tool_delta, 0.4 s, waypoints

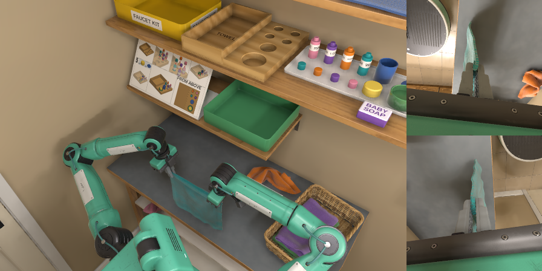R 21 1107 730, -8 98 18, -60 10 -79, 7. L -170 1107 873, 20 98 -2, 61 -11 79, 5. Base. Camera 1362, -3 71 70, 100 4 0

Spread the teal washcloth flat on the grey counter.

R500500500500500500498 L500500500500501500495 B500500500
